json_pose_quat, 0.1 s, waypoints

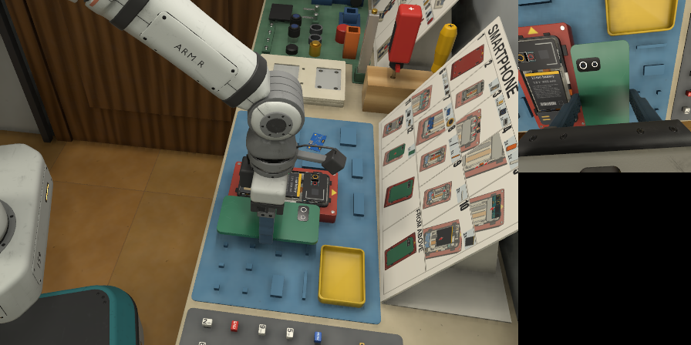R 556 -98 58, 0 0 -100, -33 -94 0, 75. Base. Camera 428 -581 681, 15 67 -72, 98 -20 2
{"arm": {"position": [0.556, -0.098, 0.058], "rotation": [0.002, -0.986, 0.167, 0.000], "gripper": 0.075}, "base": [0.000, 0.000, 0.000]}

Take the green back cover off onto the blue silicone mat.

{"arm": {"position": [0.544, -0.121, 0.040], "rotation": [0.005, -0.987, 0.163, 0.002], "gripper": 0.071}}
